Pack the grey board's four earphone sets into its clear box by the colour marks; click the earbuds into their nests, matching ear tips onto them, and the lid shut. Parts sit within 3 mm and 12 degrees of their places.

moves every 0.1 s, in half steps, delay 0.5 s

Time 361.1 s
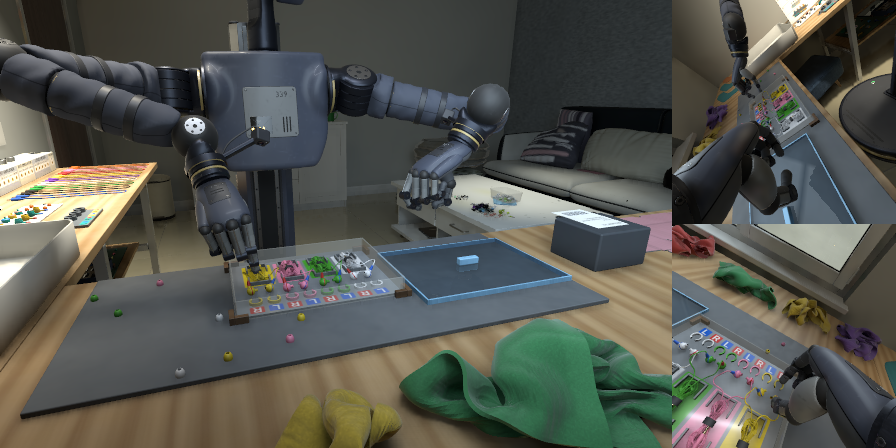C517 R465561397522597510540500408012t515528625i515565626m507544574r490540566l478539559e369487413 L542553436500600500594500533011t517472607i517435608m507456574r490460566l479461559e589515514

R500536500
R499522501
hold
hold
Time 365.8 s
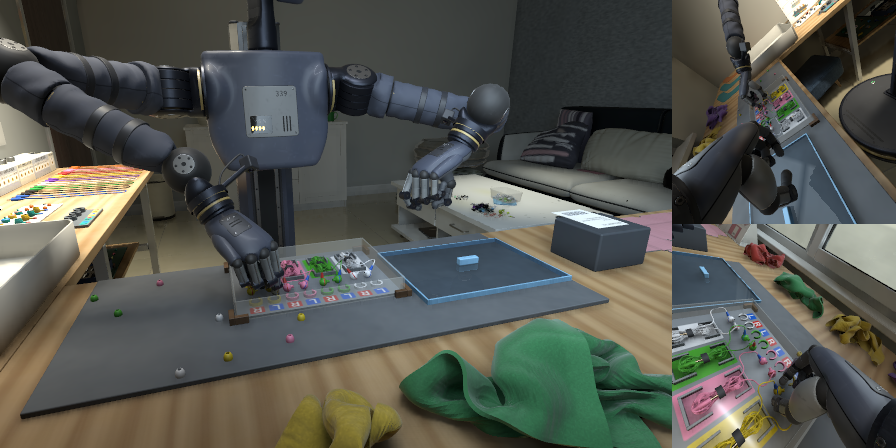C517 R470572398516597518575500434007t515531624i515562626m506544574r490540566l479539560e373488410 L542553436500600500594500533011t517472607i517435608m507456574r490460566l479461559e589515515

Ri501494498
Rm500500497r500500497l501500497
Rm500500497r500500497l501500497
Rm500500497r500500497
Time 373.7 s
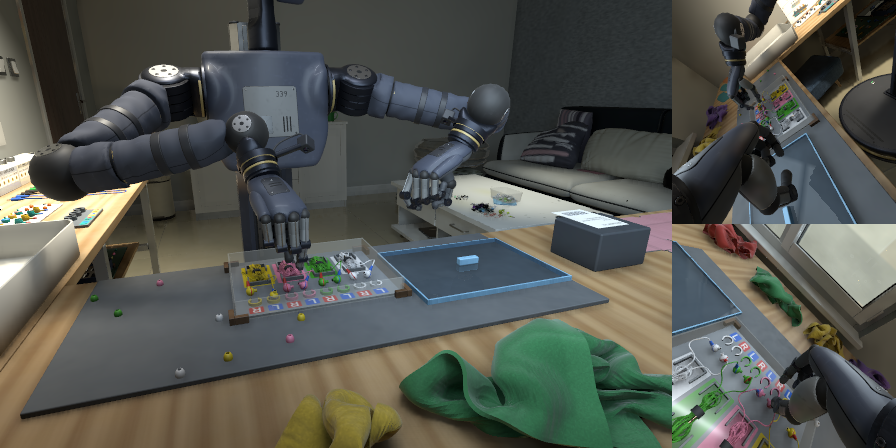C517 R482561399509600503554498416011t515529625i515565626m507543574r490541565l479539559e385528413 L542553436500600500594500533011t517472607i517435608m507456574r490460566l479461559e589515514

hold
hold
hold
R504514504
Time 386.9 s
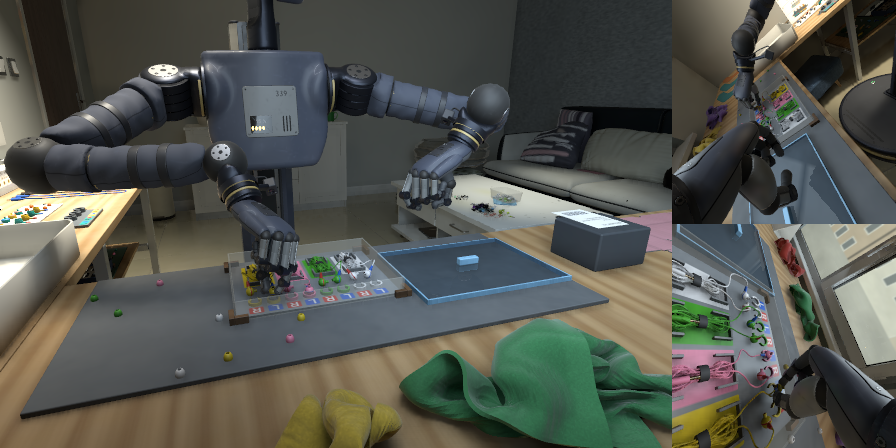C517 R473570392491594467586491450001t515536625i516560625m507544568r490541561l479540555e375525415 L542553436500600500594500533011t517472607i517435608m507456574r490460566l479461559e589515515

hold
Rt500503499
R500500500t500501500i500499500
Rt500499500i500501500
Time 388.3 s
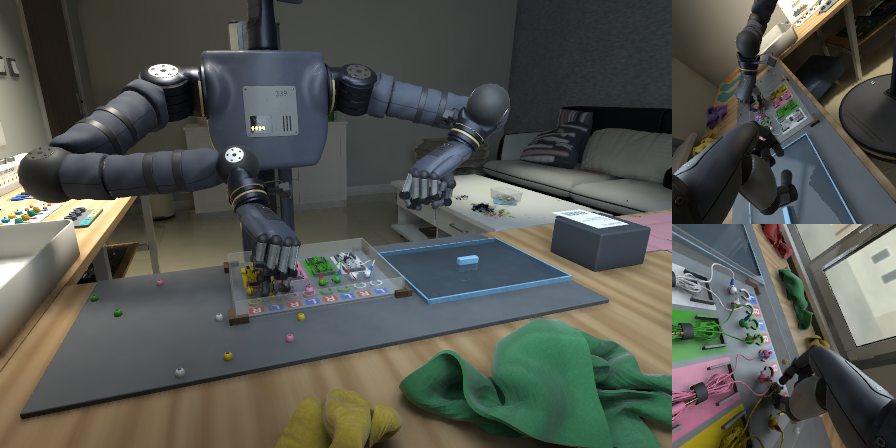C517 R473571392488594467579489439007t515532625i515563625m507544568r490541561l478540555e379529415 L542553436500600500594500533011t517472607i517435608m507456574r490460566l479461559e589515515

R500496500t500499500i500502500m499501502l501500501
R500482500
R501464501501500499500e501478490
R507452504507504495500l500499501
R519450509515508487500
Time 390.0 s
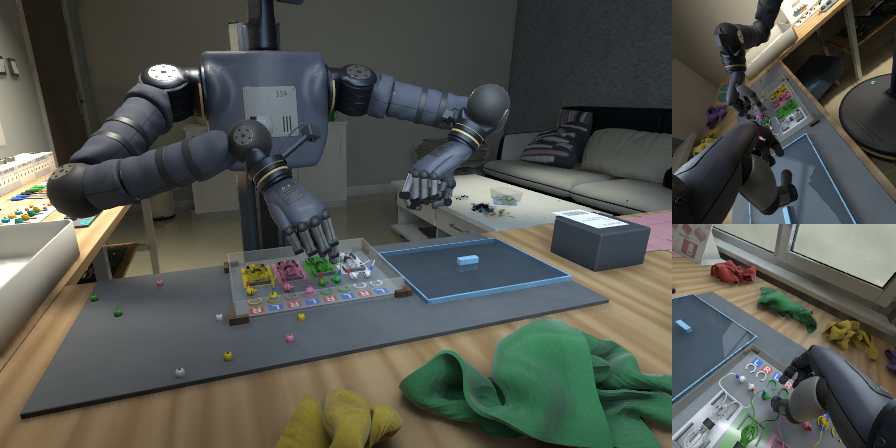C517 R495561404531593519551501414010t515529625i516564625m506544574r490540566l479539560e388536416 L542553436500600500594500533011t517472607i517435608m507456574r490460566l479461559e589515514

hold
R509514505
R515528511
R512536511
R504536504
R501536501
R500532500
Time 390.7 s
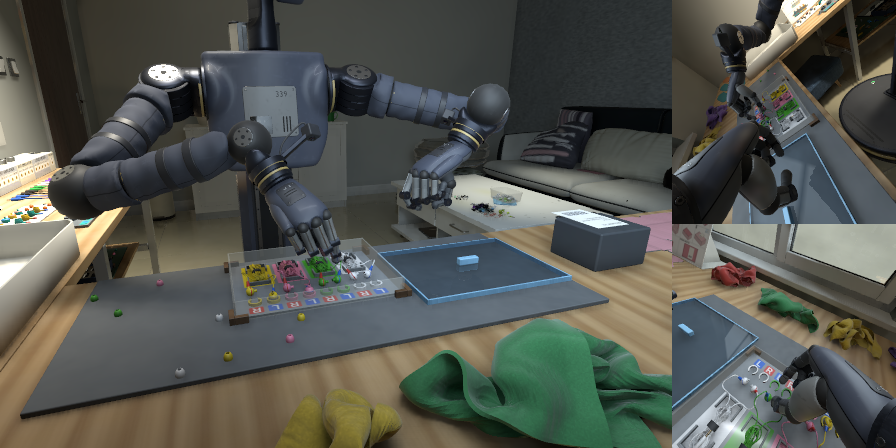C517 R495561404532593520551501414010t515529625i516564625m506544574r490540566l479539560e388537417 L542553436500600500594500533011t517472607i517435608m507456574r490460566l479461559e589515514

R500520500
hold
hold
hold
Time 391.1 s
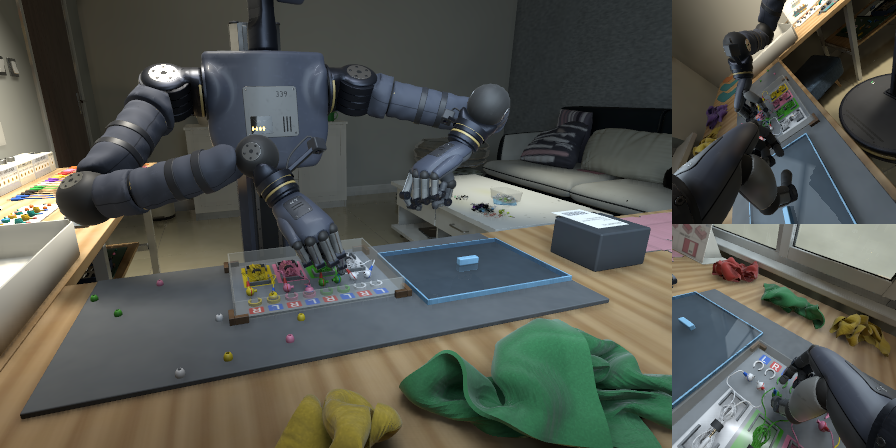C517 R498568406532593520551501414010t515529625i516564625m506544574r490540566l479539560e390540418 L542553436500600500594500533011t517472607i517435608m507456574r490460566l479461559e589515514

Rt500506500i500496500
hold
Rt500506500i500496500
Rt500506500i500496500
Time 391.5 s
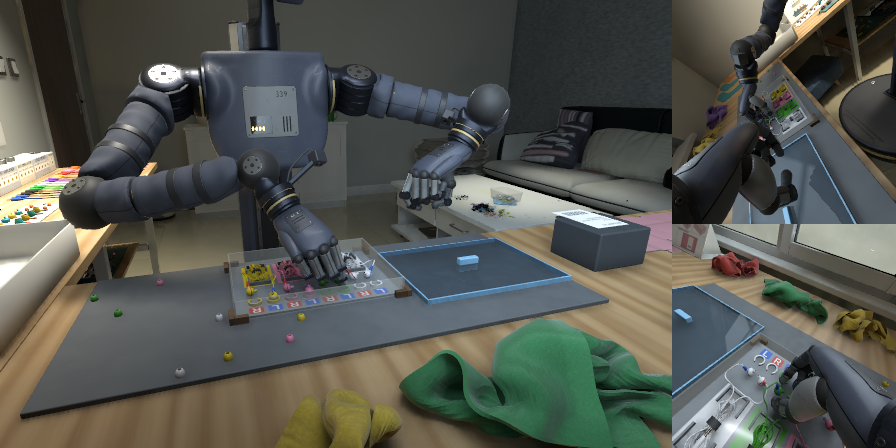C517 R498572406532593520551501414010t515529625i516564625m506544574r490540566l479539560e390542420 L542553436500600500594500533011t517472607i517435608m507456574r490460566l479461559e589515514

Rt500502499i500499499
Rt500505498i500495498m500500498r500501499l500500499
Rt501506498i501494498m500500497r500500497l501500497
hold
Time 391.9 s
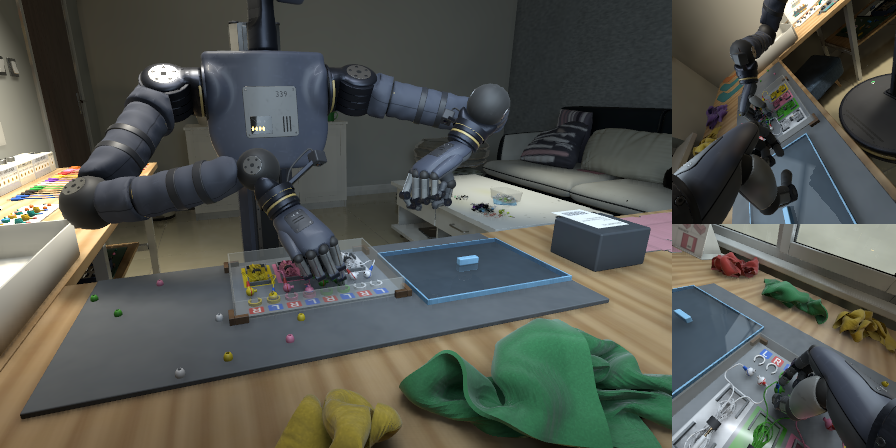C517 R498572406532593520551501414004t515534625i516561625m506544574r490540566l479539560e390542420 L542553436500600500594500533011t517472607i517435608m507456574r490460566l479461559e589515514

Rm500500497r500500497l501501497
Rt500506498m500500497r500500497l501500497
Rm500500497r500500497
Rm500500497r500501497l500500498
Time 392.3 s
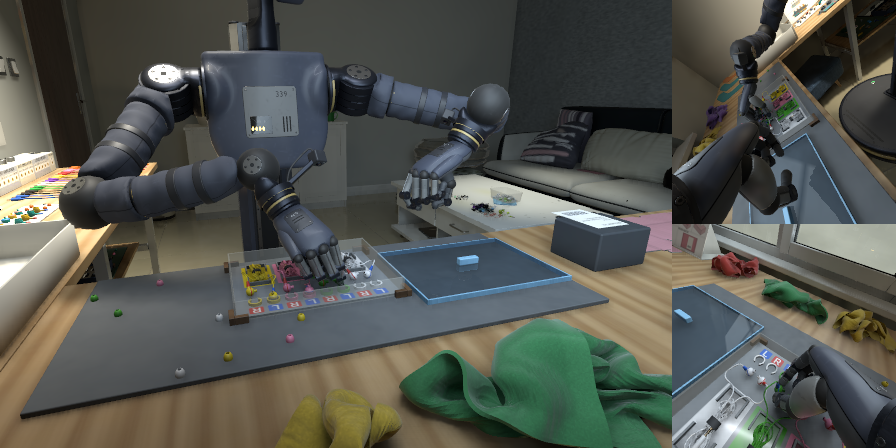C517 R498572406532593520551501414002t515535624i516560625m506544574r490540565l478539559e390542420 L542553436500600500594500533011t517472607i517435608m507456574r490460566l479461559e589515514

hold
R500498500t501506498m500500497l500501499
R500496500
R500492500496494504500r499501499l500501499
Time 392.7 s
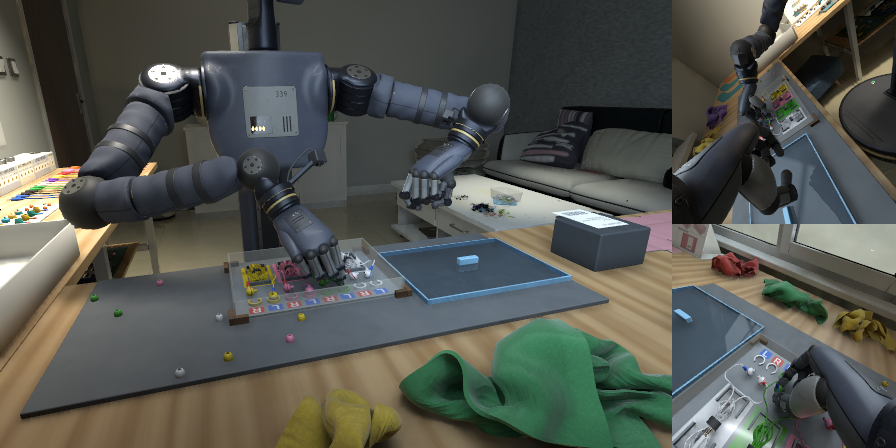C517 R498572406532593520551501414002t515536624i516560625m506544570r490540561l479539555e390542420 L542553436500600500594500533011t517472607i517435608m507456574r490460566l479461559e589515514

R503488500489484509500
R506488500480468519500
R509490502470452530500
R510492501462442533500e531444466
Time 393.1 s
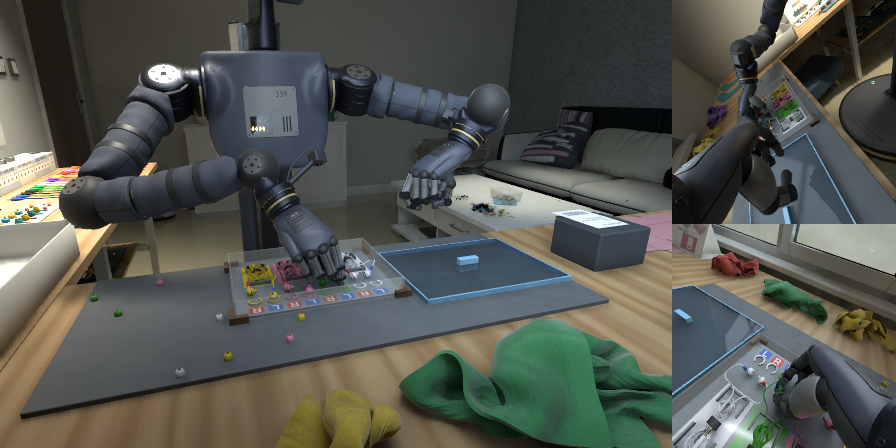C517 R498572406532593520551501414002t515536624i516560625m506545567r490541559l479540554e390542420 L542553436500600500594500533011t517472607i517435608m507456574r490460566l479461559e589515514

R509496502456438533500e527444471
R509496502453436527500
R507498501451436523500
R504502501448438518500
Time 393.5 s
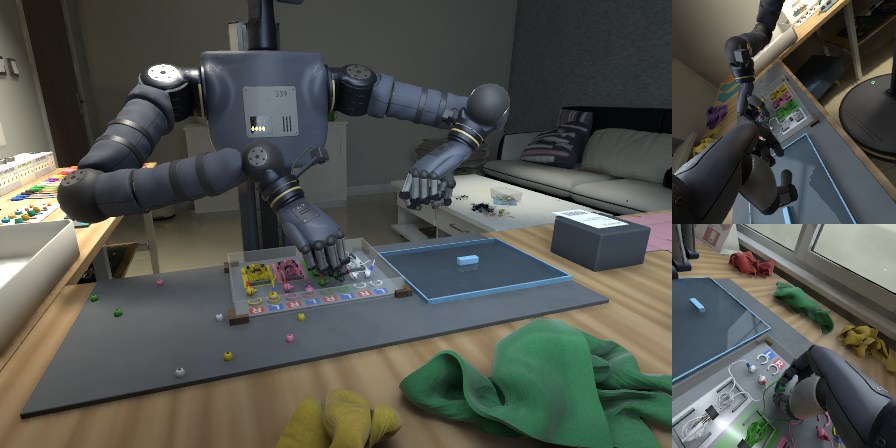C517 R498570405519597513565498424002t515536624i516560625m506545566r490542558l478541553e392539417 L542553436500600500594500533011t517472607i517435608m507456574r490460566l479461559e589515514

R503502500447436511500
R500504497448436504500
R498506493448440498500e463486499
R498506493456448495500
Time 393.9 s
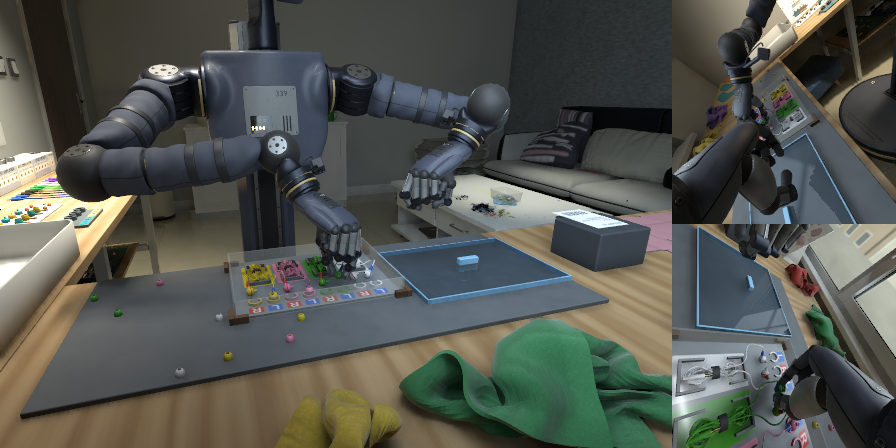C517 R499569405497599483593496462002t515536624i516560625m506545566r490542558l478541553e398528411 L542553436500600500594500533011t517472607i517435608m507456574r490460566l479461559e589515515

R498504496469462496500
R500504497481476497500
hold
hold
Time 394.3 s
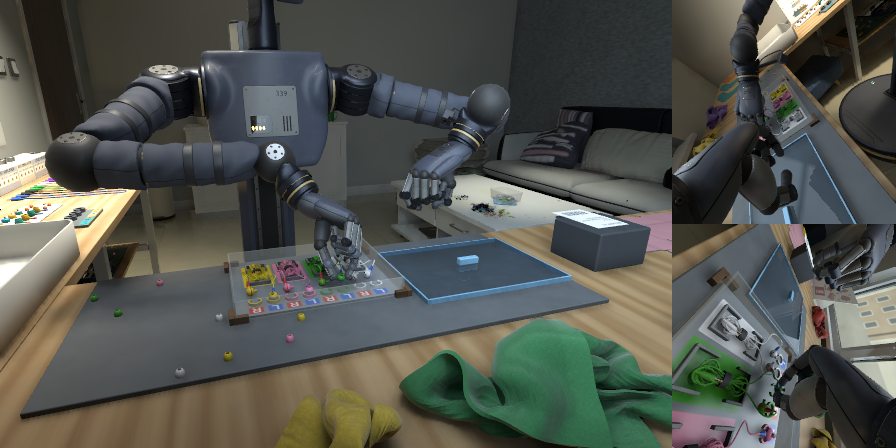C517 R500569403507584447600498510002t515536624i516560625m506545566r490542558l478541553e395523409 L542553436500600500594500533011t517472607i517435608m507456574r490460566l479461559e589515515

hold
hold
hold
hold
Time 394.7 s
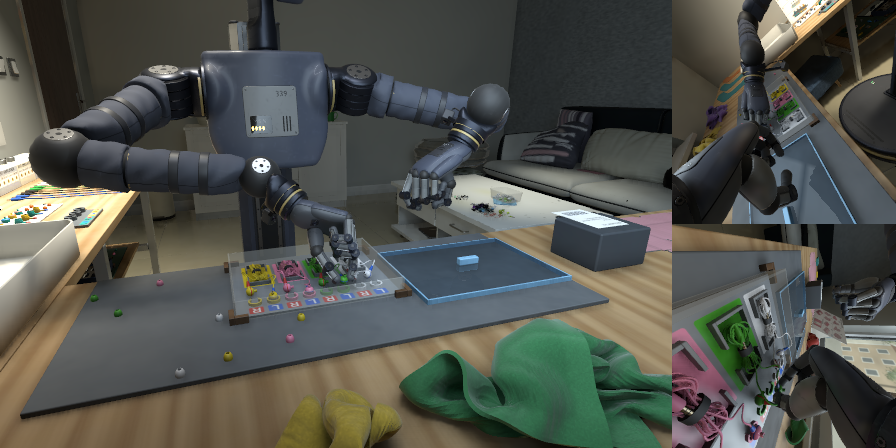C517 R501570401525571434594500535002t515536624i516560625m506545566r490542558l478541553e390521410 L542553436500600500594500533011t517472607i517435608m507456574r490460566l479461559e589515515

hold
R497508500497496494500
R494516500495494490500
R494514500
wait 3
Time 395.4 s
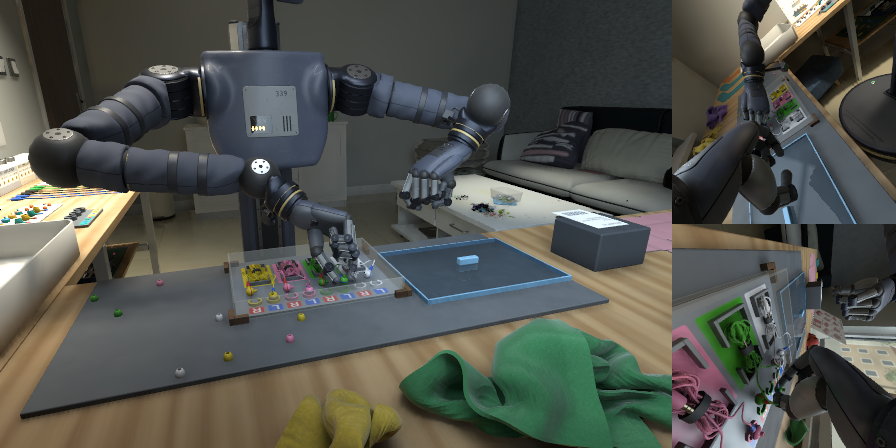C517 R501570401525571434594499535002t515536624i516560625m506545566r490542558l478541553e389521410 L542553436500600500594500533011t517472607i517435608m507456574r490460566l479461559e589515515

hold
Rt501503499i500497499m500500502r500500502l501500502
Rt501498500i499501500m500499505l500500503
Rt501495500i499503500m500501505r500499506l500499503
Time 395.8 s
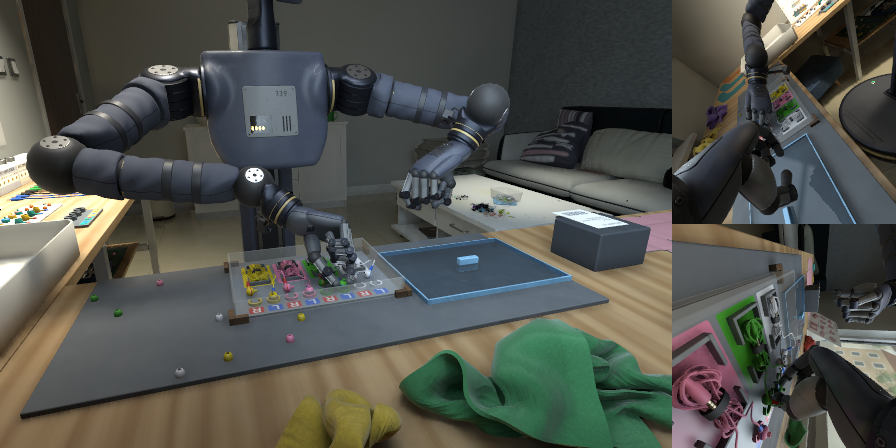C517 R500571401529569434593496537001t514536624i516560625m506545566r490542558l478541553e387524411 L542553436500600500594500533011t517472607i517435608m507456574r490460566l479461559e589515515

Rt501495500
Rt502495500i500502500m500500502r500499505l500500502
Rm500500502r500500502l500500502
Rt503497501r500500502
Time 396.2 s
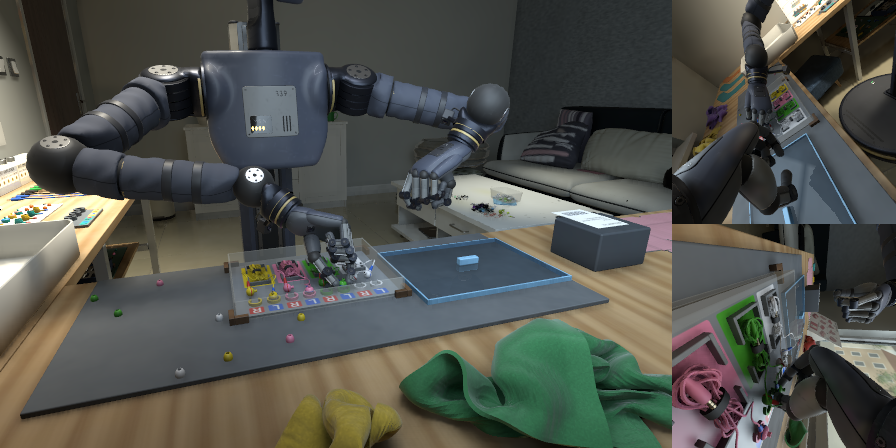C517 R500572401529569434593496537002t514535624i516560625m506544567r490542559l479541554e387524411 L542553436500600500594500533011t517472607i517435608m507456574r490460566l479461559e589515515

Rm500500502l501500501
Rl501500501
Rm500499501
Rt504498501m500499501
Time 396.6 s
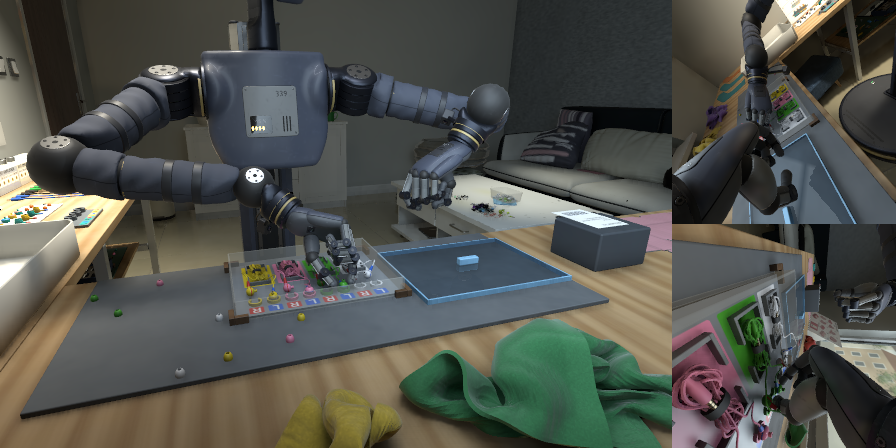C517 R500572401529569434593496537008t513531624i515563625m506545572r490540565l478540557e387524411 L542553436500600500594500533011t517472607i517435608m507456574r490460566l479461559e589515515

Rl500499501
hold
Rt504498501
hold
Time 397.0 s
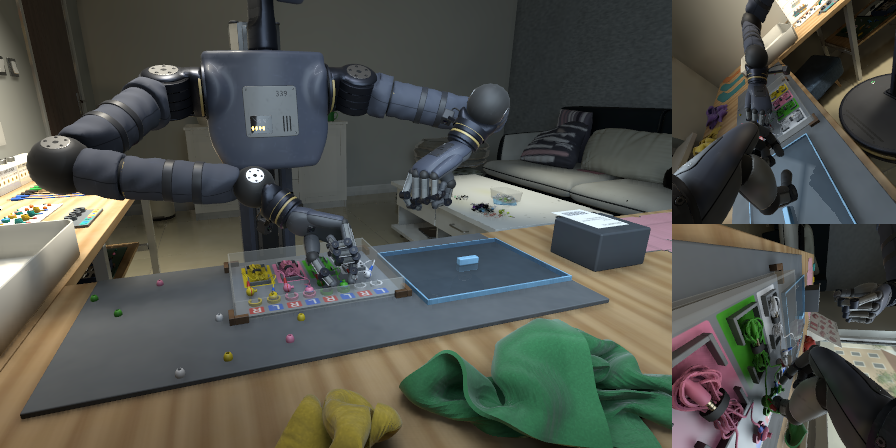C517 R500572401529569433593496537009t514530624i515564625m506544574r490540566l479540559e387524411 L542553436500600500594500533011t517472607i517435608m507456574r490460566l479461559e589515515

hold
Rt505498501
R499502499t505496501i500501500
R499486499
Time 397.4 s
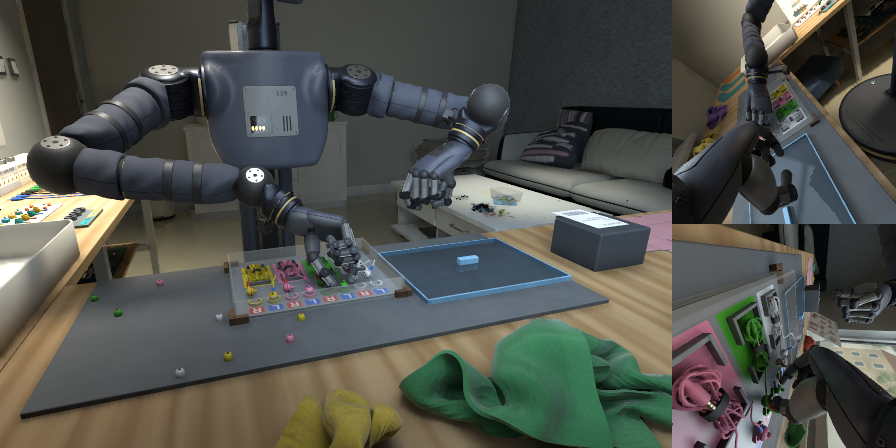C517 R500572401529569433593496537009t514530624i515564625m506543574r490540566l478539559e387524411 L542553436500600500594500533011t517472607i517435608m507456574r490460566l479461559e589515515

R499466499t505496500
R503450500513506501500t500499499
R506448503530512506500t497501499
R510462504553522511500t496502499
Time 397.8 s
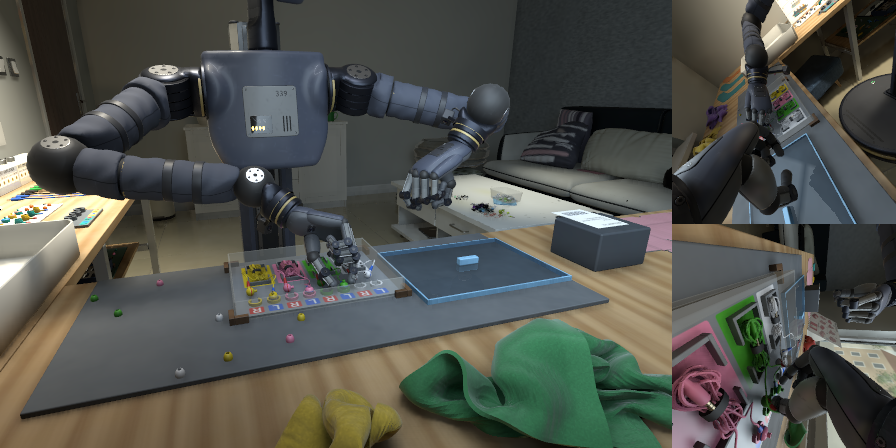C517 R500571401529569433593496537009t514530625i515564625m506543574r490540566l478539560e387524411 L542553436500600500594500533011t517472607i517435608m507456574r490460566l479461559e589515515

R513478504571532511500t497502500
R514488505581538509500e534472490
R512494505581544507500e527488495
R510496507574552500500e514506499
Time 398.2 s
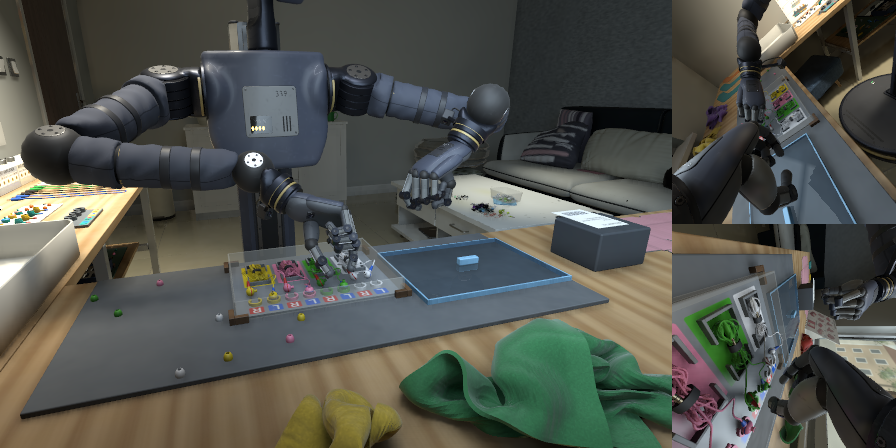C517 R500564401527573437594494534012t518527625i516564625m506543574r490540566l478539560e387520410 L541553436500600500594500533011t517472607i517435608m507456574r490460566l479461559e589515514

R507500510566560493500
R506502511556568486500
R503502511547574484500
R503502514540578483500
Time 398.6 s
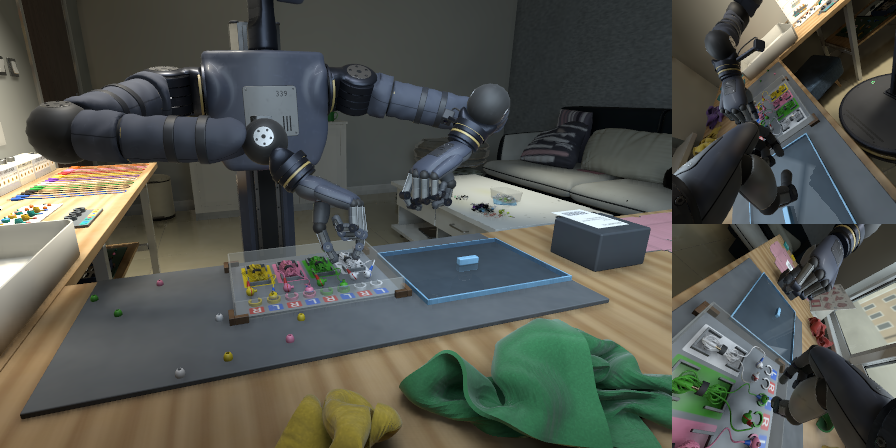C517 R502561404510597479599491506010t515529624i516564625m506543574r490540566l478539560e393511406 L542553436500600500594500533011t517472607i517435608m507456574r490460566l479461559e589515515

R503502514535578483500
R502502513526564486500
R502500510518546489500
R502500504510526495500
